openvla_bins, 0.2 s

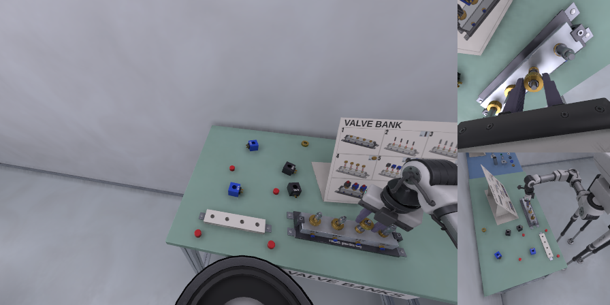R 396 201 527, 0 69 72, 76 47 -45, 31. Base. Camera 610, 0 -69 -72

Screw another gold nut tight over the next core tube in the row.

129 134 135 128 97 96 46 128 128 128
